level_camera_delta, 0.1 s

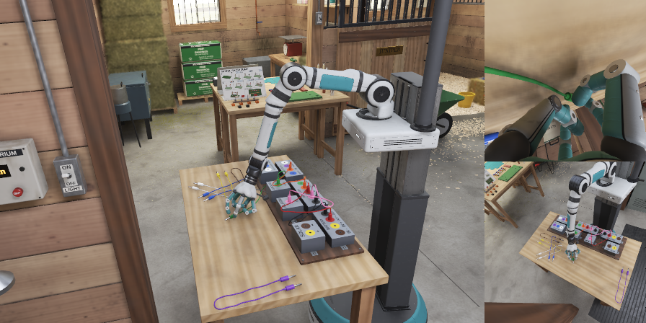R -73 895 1373, -43 81 -40, -59 -59 -55, 49, tips 0 28 100, 26 -8 108, 21 28 146, -20 28 147, -26 -8 108. Base. Camera 891, -2 42 91, 100 5 0

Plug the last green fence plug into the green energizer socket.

R500503500500500500499t500500500i500500500m500500501r500500500l500500500 B500500500
